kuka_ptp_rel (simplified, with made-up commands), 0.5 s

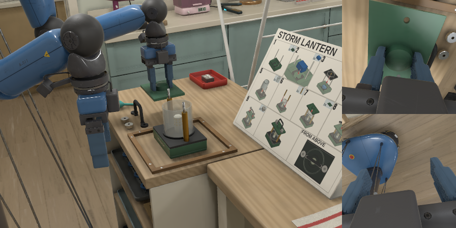R joints 27 -13 128 0 -114 -27, 312 -334 160, 1 -1 -100, 0 -100 1, 94. L joints -13 6 99 0 -105 -63, 462 130 112, 0 0 -100, -97 -25 -1, 42. Torso joints 841. Base. Camera 404 -1068 539, 6 91 -40, 99 -10 -8

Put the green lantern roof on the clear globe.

L: PTP_REL {A1 -9.72, A2 7.09, A3 2.82, A4 -0.12, A5 -8.95, A6 9.70}
L: GRIP(30.0)
